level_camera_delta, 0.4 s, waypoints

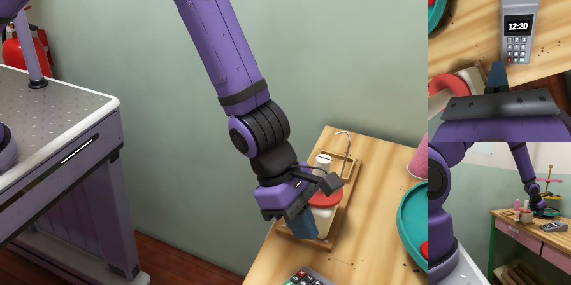R 149 498 440, 43 84 -34, -62 0 -78, 0. Camera 600, 0 59 81, 100 0 0

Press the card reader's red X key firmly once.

R504520489500500500501
